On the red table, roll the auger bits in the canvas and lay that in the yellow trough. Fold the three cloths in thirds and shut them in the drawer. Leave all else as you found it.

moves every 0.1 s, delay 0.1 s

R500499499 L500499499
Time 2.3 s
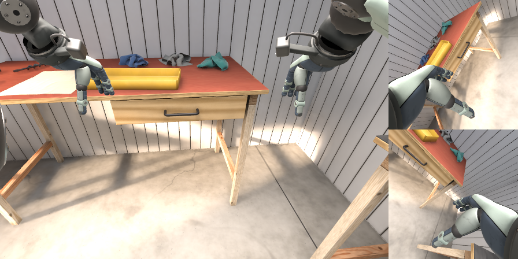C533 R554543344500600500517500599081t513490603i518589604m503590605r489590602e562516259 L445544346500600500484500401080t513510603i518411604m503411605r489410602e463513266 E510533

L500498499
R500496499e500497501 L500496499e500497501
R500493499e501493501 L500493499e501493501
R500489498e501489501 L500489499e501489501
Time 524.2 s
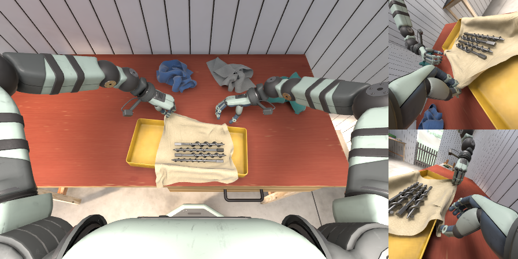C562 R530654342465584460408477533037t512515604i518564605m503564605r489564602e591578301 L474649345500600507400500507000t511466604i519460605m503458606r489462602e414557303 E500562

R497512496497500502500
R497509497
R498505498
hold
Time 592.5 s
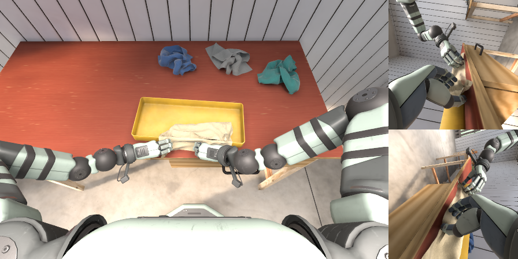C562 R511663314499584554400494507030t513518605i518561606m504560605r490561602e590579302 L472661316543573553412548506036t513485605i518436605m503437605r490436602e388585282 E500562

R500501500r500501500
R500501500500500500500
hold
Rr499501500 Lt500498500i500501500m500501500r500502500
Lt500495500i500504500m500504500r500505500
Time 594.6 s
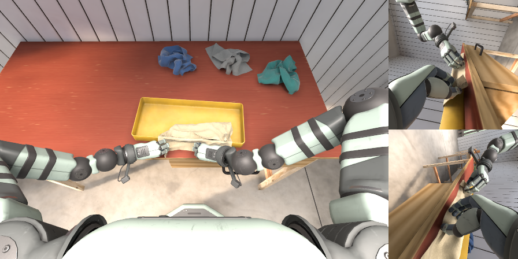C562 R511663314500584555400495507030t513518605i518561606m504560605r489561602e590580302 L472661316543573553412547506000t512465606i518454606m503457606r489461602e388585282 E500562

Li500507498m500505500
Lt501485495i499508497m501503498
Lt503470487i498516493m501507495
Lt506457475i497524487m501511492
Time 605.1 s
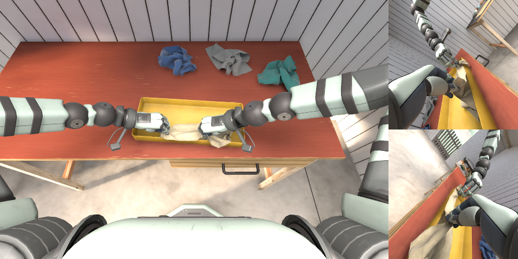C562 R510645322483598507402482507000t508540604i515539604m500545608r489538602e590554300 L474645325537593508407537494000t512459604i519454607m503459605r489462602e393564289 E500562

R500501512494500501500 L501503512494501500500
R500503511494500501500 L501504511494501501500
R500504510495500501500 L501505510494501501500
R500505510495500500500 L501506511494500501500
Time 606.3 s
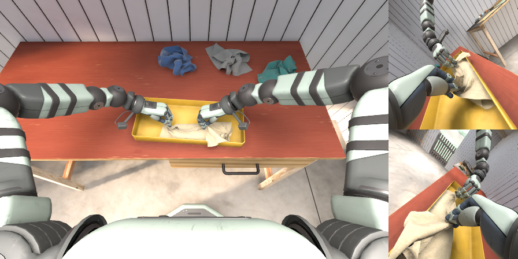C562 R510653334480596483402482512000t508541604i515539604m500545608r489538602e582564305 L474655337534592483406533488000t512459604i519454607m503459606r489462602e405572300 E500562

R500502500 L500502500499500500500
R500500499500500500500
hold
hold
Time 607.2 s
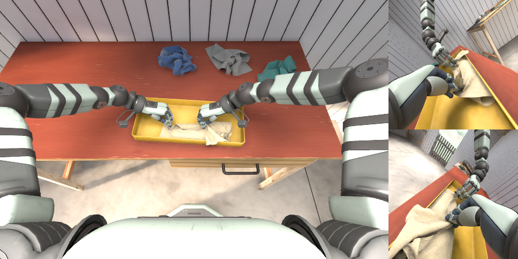C562 R510654335480596479402482513000t508541604i515539604m500545608r489538602e581566306 L474656338534592480406532487000t512459604i519454607m503458606r489462602e408574301 E500562

R501503506495500500500 L500506505495500502500
R501502505496500500500 L500505504496500502500
R501501503497500500500 L500504503497500501500
R500500502498501500500 L499503501497500501500
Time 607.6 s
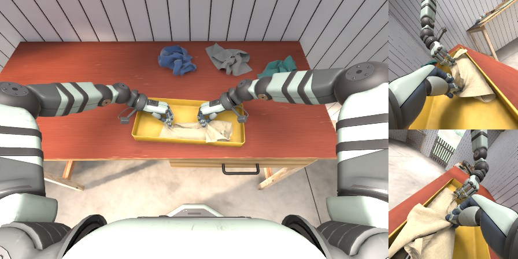C562 R510655337480594473402483514000t508541604i515539604m500545609r489538602e579569307 L474659340531591474405529486000t512459604i519454607m503458606r489462602e411577303 E500562

R500500501
hold
hold
hold
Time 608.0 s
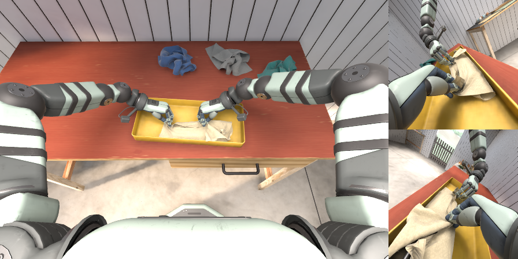C562 R510655338480594471403483515000t508541604i515539604m500545609r489538602e579570307 L473660341531591472405528485000t512458604i519454607m503458606r489462602e411578303 E500562

Rt506515494i501491496m504489494r500502500 L500499500t506466478i497525487m501510493r500499501
Rt505502499i502501500m503498497r500507500 Lt503484491i498511495m500499498r499492501
R500499500t504487501i502514502m502508498r499515501 L501499501t501510500i499495498m500491500r499486501
Rt504482501i501519502m501510498r499516500 L501500501t501516501i499488500m500489500r500485500
R500499500t504479501i501516502m501511498r500512500 L500500501t501523501i499489499m500489500r501491500
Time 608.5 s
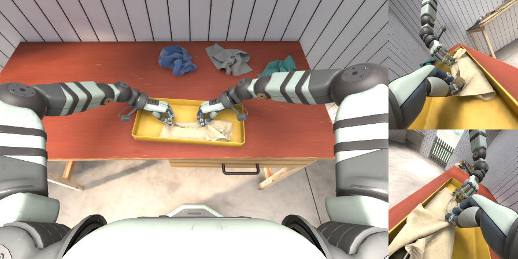C562 R510655338480594472403483515004t511533604i517548606m503551607r489550603e578570307 L474660341531591472405528485000t513463603i518449606m503451605r489450603e412578303 E500562

R500500500t502487500i500508500m501506498r501507500 L500499501t500519500i499492499m501490500r501493499
Rt500495500r501503500 Lt500508500i500498499m501495500
Rm500499499 L500499500i500501500
R501499499t500501500 Lr500499500
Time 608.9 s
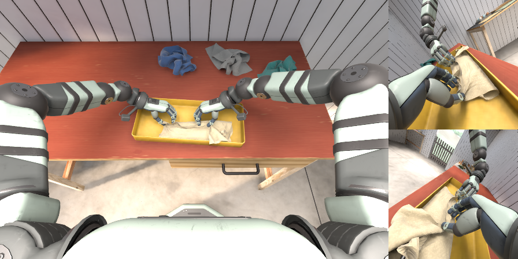C562 R510655338480594471403483515023t513521604i517556606m503557605r489557602e578570307 L473660342531591472405528485024t513479604i517442605m504443605r490443602e412578303 E500562

Lt500499500
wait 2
R501495504502499501500 L500497501502501500500
R503491509505499501500 L500495504503501500500
R507486514507500500500 L500492507505500500500
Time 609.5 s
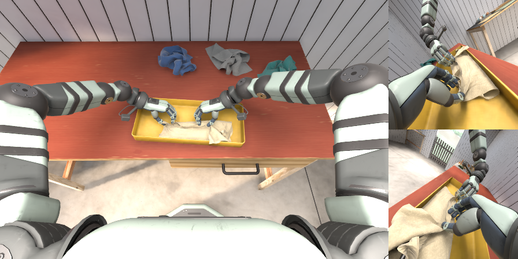C562 R510654340479594473403482514022t513522604i517556606m503557605r489557602e578569307 L473659343531591473405528487023t513479604i517444605m504443605r490443602e413578304 E500562

R511484516508501500500 L500490507506500500500
R516482515508502500500 L501488505507500499500
R520482512507502500500e515492493 L502486501508501498500
R523483510507502500500e516492492 L504485498508501497500
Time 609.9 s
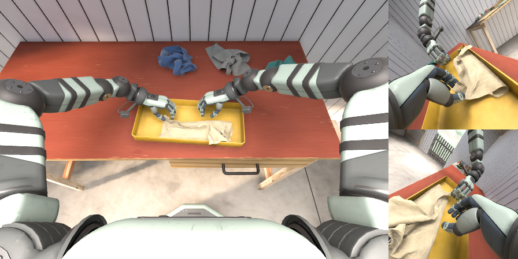C562 R516648346479596484403481514022t513522604i517556606m503557605r489557602e583564305 L473655346532593481405530489023t513479604i517444605m504443605r490443602e411574303 E500562

R524484509506502500500 L505485496507501496500
R524484508505502499500 L505487494506501496500
R524484508505502500500 L504487493506501496500
R524484508505502500500 L504487492507501496500
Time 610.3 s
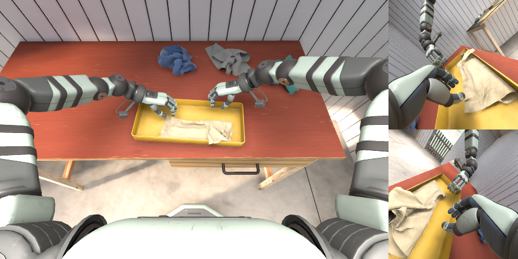C562 R525641351479597492403480515022t513522604i517556606m503557605r489557602e589559301 L475649345536593490407536494023t513479604i517444605m504443605r490443602e407570301 E500562

R523484508505502500500 L505487491506501497500
R522485508505502499500 L505488492505501497500
R520487507505502499500 L504489493505501497500
R515490505 L503492495504501497500
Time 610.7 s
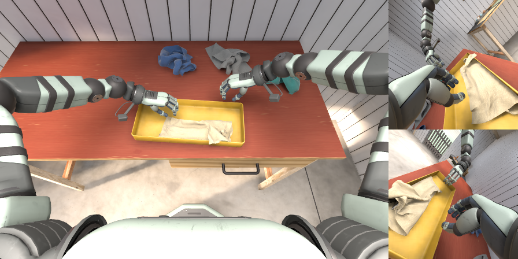C562 R535635355479598500404479516022t513522604i517556606m503557605r489557602e593555298 L477644342540591497409540498023t513479604i517444605m504443605r490443602e404567299 E500562

R510493503502501500500 L502494496
R506496501 L501497497501500499500
R502498500501500500500
hold
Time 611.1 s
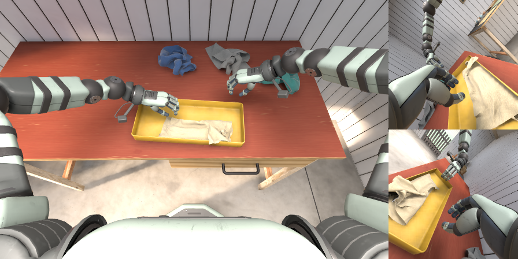C562 R539633357479598503404479517022t513522604i517556606m503557605r489557602e595554296 L478642341542591500409542500023t513479604i517444605m504443605r490443602e403567298 E500562

hold
hold
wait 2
R499499498
hold
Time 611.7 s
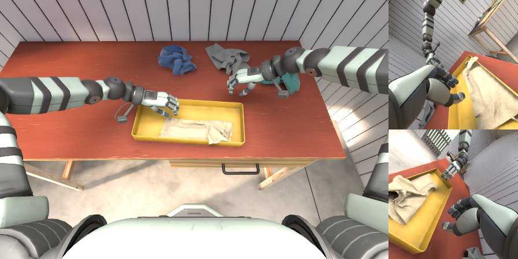C562 R538633357479598503404479517022t513522604i517556606m503557605r489557602e595554296 L478642341542591500409542500023t513479604i517444605m504443605r490443602e403567298 E500562

L500499499
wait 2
R498502493500503500500t500497500i500504500m500504500r500504500
R496506487500505499500t500494500i500506500m500506500r500506500
R494510481500508498500
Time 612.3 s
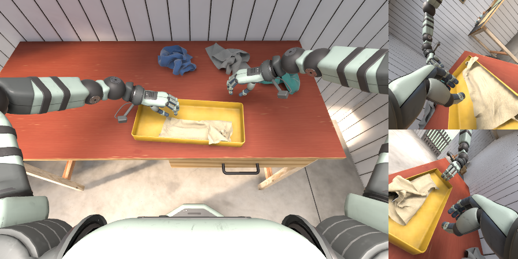C562 R538633355479598503404479519025t513521604i517558606m503558605r489559602e596554295 L478642341542591500409542500023t513479604i517444605m504443605r490443602e403567298 E500562

R492512478500510498500
R491513476499511498500
R491513476499511498500e508504495
R491513476500510498500
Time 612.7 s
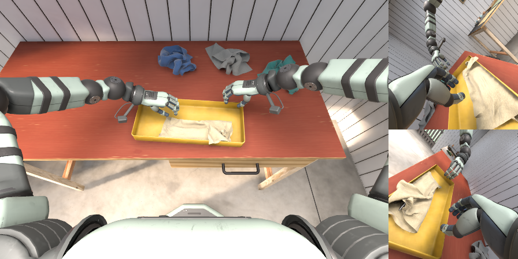C562 R534639347483598505407482533034t513516604i517562606m503562605r489563602e599553293 L478642342542591500409542500023t513479604i517444605m504443605r490443602e403567298 E500562

R491514476500510499500
R491514476499510499500
R491515476499510498500
R492518479499509498500
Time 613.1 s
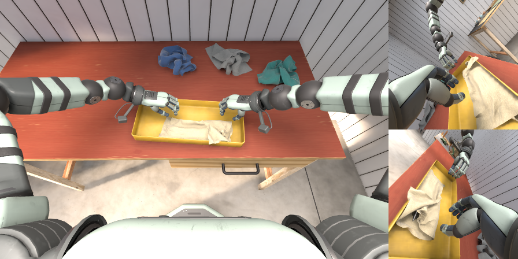C562 R531645337486599507413484546034t513516604i517562606m503563605r489563602e601555292 L478643342542591500409542500023t513479604i517444605m504443605r490443602e403567298 E500562

R493521484500506499500
R495523490500503500500
R497522494
R498517496
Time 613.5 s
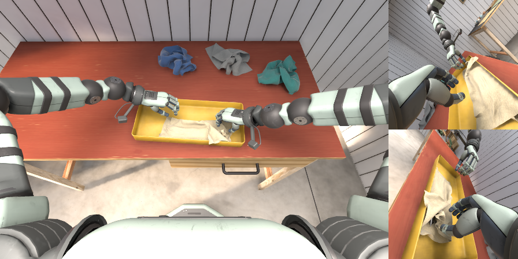C562 R528654332488599507416486553034t513516604i517562606m503563605r489563602e600561294 L478643342542591500409542500023t513479604i517444605m504443605r490443602e403567298 E500562

R498512497
hold
hold
R500499499
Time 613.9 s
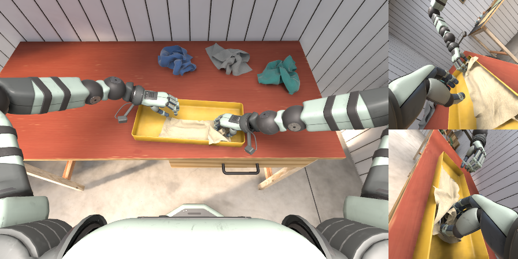C562 R528658331488599507416486553034t513516604i517562606m503563605r489563602e599564295 L478643342542591500409542500023t513479604i517444605m504443605r490443602e403567298 E500562

hold
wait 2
Rt500502500i500497499m500499500r500498500
Rt500505500i500494499m500496500r500495500
Ri500495500r500495500
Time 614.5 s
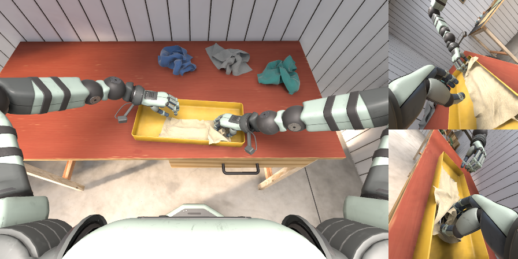C562 R528658331488599507416486553032t513517604i517561605m503562605r489562602e599564295 L478643342542591500409542500023t513479604i517444605m504443605r490443602e403567298 E500562

Rt500504500m500496500r500495500
Rt500499500i500497500m500496500r500495500
Ri500495500m500496500r500495500
Rm500496500r500495500
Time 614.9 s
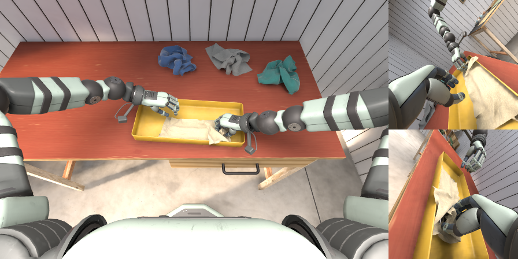C562 R528658331488599507416486553024t513520604i517556605m503557605r489555602e599564295 L478643342542591500409542500023t513479604i517444605m504443605r490443602e403567298 E500562

R500500499i500496500m500496500r500495500
Ri500495500m500496500r500495500
Ri500495500m500496500r500495500
Ri500495500m500496500r500495500
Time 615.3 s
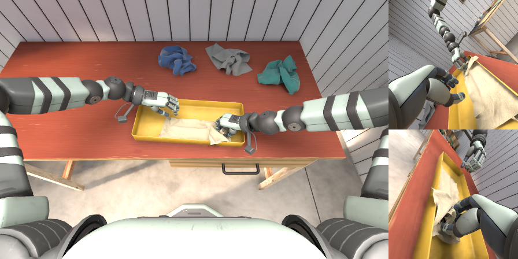C562 R528658331488599507416486553020t512518604i517550605m503552605r489550602e599564295 L478643342542591500409542500023t513479604i517444605m504443605r490443602e403567298 E500562

Ri500495500m500496500r500495500
Ri500495500m500495500r500495500
Ri500494499m500495500r500495500
Ri500494499m500495500r500495500
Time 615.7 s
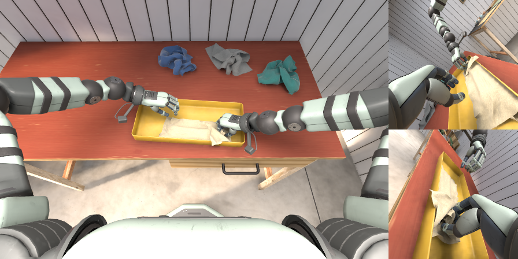C562 R528658331488599508416486553015t512518604i517545606m503547605r489544602e599564295 L478643342542591500409542500023t513479604i517444605m504443605r490443602e403567298 E500562

Ri500495499m500495500r500495500
Ri500496499m500495500
Rm500495500
Rt501512498i500496498m500498499
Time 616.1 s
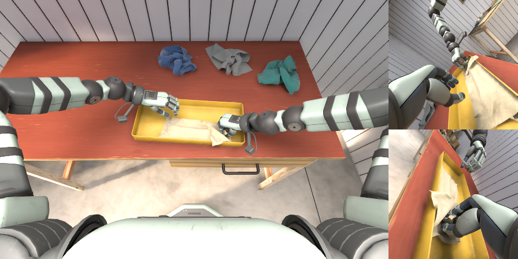C562 R528658331488599507416486553009t513518604i517539605m503541605r489539602e599564295 L478643342542591500409542500023t513479604i517444605m504443605r490443602e403567298 E500562

Rt502528492i499488494m501495496
Rt504538484i498482490m501492494
Rt503527488i498486492m501494496
Rt504525489i498484491m500494497
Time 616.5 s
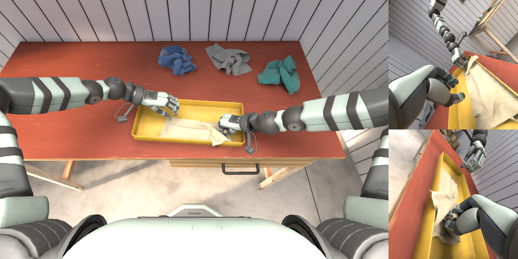C562 R528658331488599507416486553000t511529603i517539604m504538603r489538602e599564295 L478643342542591500409542500023t513479604i517444605m504443605r490443602e403567298 E500562

Rt505526488i498483490m500493496
Rt505526488i497482490m499492496
R500500499t505527487m499491496
Rt505528486i497481489
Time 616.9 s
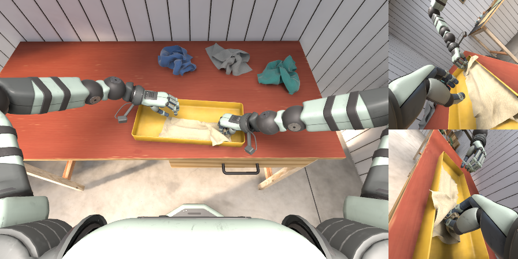C562 R528658331488599507416486553000t512530603i518539604m504538604r489538602e599564295 L478643342542591500409542500023t513479604i517444605m504443605r490443602e403567298 E500562

Rt505530485m501490495
Ri497481489
Rt505531484i497480488m501490494
R500500499t506532483
Ri496479488
Rt506533482i496478487m501489494
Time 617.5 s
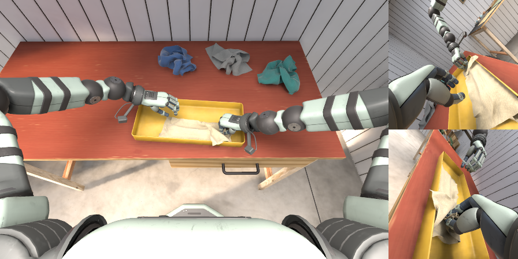C562 R528659331488599507416486553000t512530603i518539604m504538605r489538602e599564296 L478643342542591500409542500023t513479604i517444605m504443605r490443602e403567298 E500562

Rt506533481m501489493
Rt506535480
Rm501489493
Rt507536479i496477486m501488493
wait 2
R501500497499497500500
R503500496497494500500m501488492
R505500495495491500500
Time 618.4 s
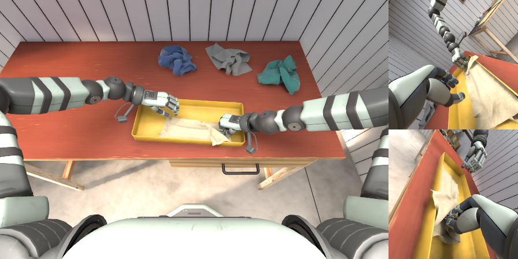C562 R528659331488599505414487549000t511530603i518539604m504538605r489538602e599563296 L478643342542591500409542500023t513479604i517444605m504443605r490443602e403567298 E500562

R506500493494488500500
R506500492494486501500
R505501491494486501500
R504502491494487501500
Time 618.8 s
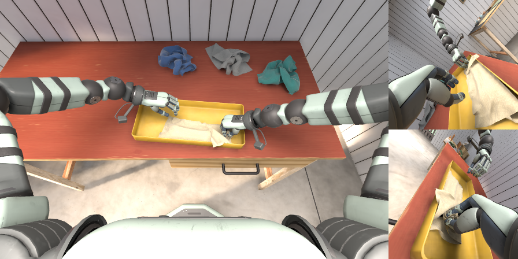C562 R530659328487599495407489534000t511530603i518539604m504538605r489538602e598562296 L478643342542591500409542500023t513479604i517444605m504443605r490443602e403567298 E500562

R504504491494487501500
R503505491494488502500
R503506492495489502500
R502505493496491501500
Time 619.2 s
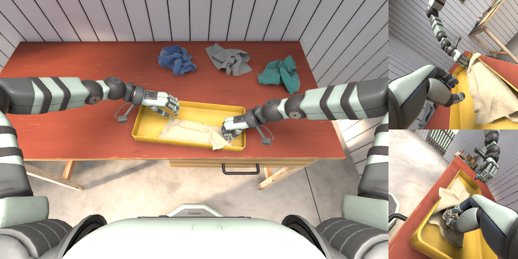C562 R531660325486598485402489519000t511530603i518539604m504538605r490537602e595562298 L478643342542591500409542500023t513479604i517444605m504443605r490443602e403567298 E500562

R502505493497494500500
R501504494498497500500
hold
hold
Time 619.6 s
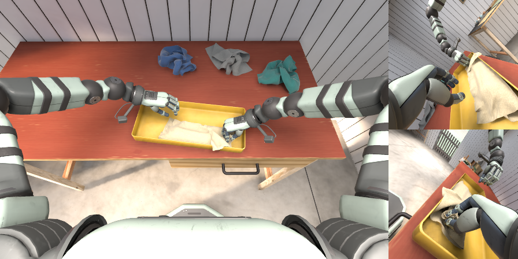C562 R532661324486597481401489513000t511530603i518539604m504538605r490537602e594563299 L478643342542591500409542500023t513479604i517444605m504443605r490443602e403567298 E500562

hold
hold
R499499499
R499497499501500500500e503501498
R499495498503500500500
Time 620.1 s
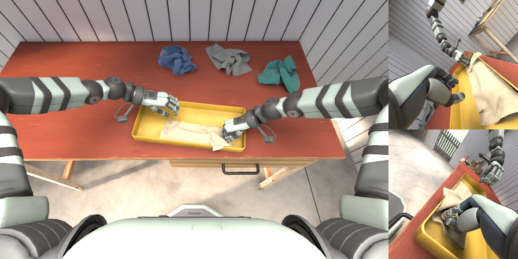C562 R532660323487597482401489513000t511530603i518539604m504538605r490537602e594563299 L478643342542591500409542500023t513479604i517444605m504443605r490443602e403567298 E500562

R500495496503500500500t505531484i497481489m501490494
R500496494503500500500t504524490i497485492m501492496
R500498492503500500500t503517494i498489495m501494497
R500498491503500500500
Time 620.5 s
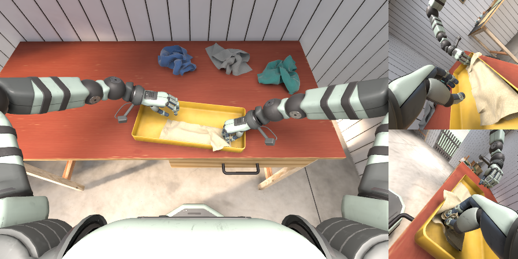C562 R532659322486598486401488512000t512530604i518539604m504538606r489538602e596562297 L478642342542591500409542500023t513479604i517444605m504443605r490443602e403567298 E500562

R500499492503500500500
R500499493503500500500
R500500493502500500500
R500500494502500500500
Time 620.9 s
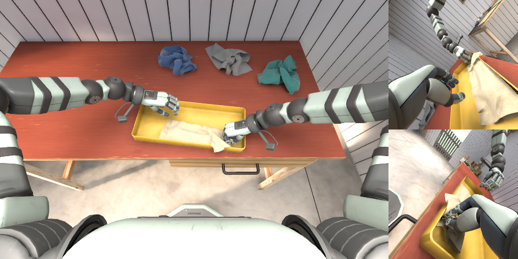C562 R532659319486599490401488512000t512530604i519539604m506539606r489538602e598561296 L478642342542591500409542500023t513479604i517444605m504443605r490443602e403567298 E500562

R500500495
hold
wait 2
R501499498m498494496
Rt502511496i498496498m498499498r499505501
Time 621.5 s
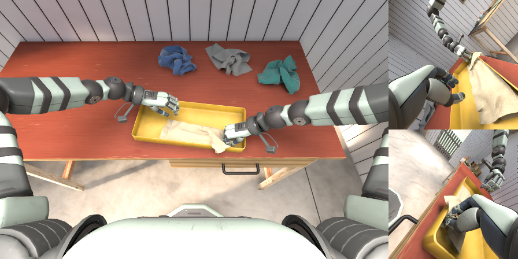C562 R532659318486599491401488512000t512530604i519539604m506538606r489538602e598561295 L478642342542591500409542500023t513479604i517444605m504443605r490443602e403567298 E500562

R502499497t501501499i499509501m498509499r499511501
R502499498501500500500t501494501i500515501m499516500r499516500
R502499498t501492501i500516500m499516500
Ri500515499r501508499
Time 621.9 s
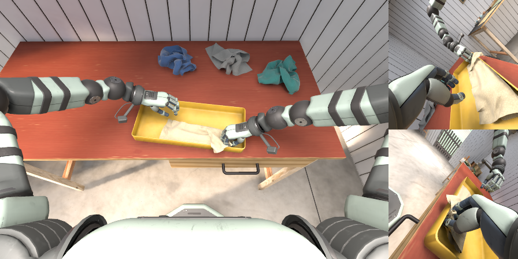C562 R532659318486599491402487512012t513526604i518551605m504551605r488552602e599560295 L478642342542591500409542500023t513479604i517444605m504443605r490443602e403567298 E500562

R501500499i500506500m499506500r501504500
Rt500499500i500501500m499504500r501502500
hold
Ri500498500
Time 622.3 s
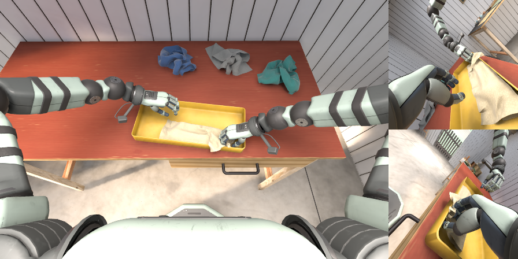C562 R533659318486599491402487512021t513523604i518557605m503557605r489556602e599560295 L478642342542591500409542500023t513479604i517444605m504443605r490443602e403567298 E500562

hold
R501495499
R503490500m501501501
R505483502m501499501
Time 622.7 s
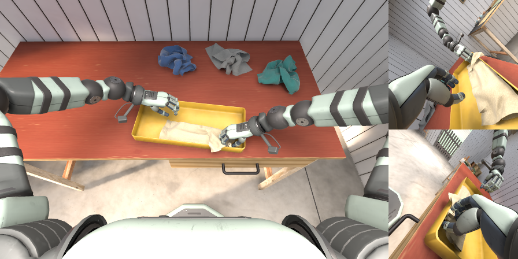C562 R533657318486599491402487512021t513523604i518556605m503558605r489556602e600559294 L478642342542591500409542500023t513479604i517444605m504443605r490443602e403567298 E500562

R507478503
R508476507501501501500m500498500
R509479512
R509483518502501501500
